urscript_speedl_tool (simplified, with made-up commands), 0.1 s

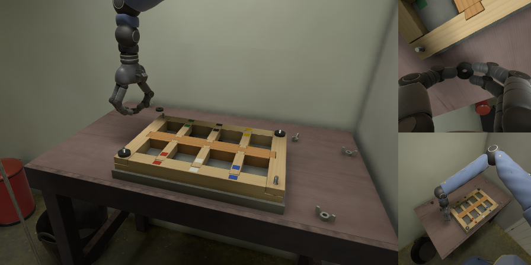R -227 383 925, 0 100 0, -72 0 -69, 26, tips 0 -26 158, 15 24 160, -15 21 160. Base. Camera 499, 1 45 89, 100 -3 0

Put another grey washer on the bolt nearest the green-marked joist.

speedl(in_tool([0.038, -0.163, 0.012, 0.00, 0.00, 0.00]), a=5)
rq_move(237)
set_thumb([0.000, 0.000, 0.000])
set_index([0.000, 0.000, 0.000])
set_middle([0.000, 0.000, 0.000])
set_base([0.000, 0.000, 0.00])
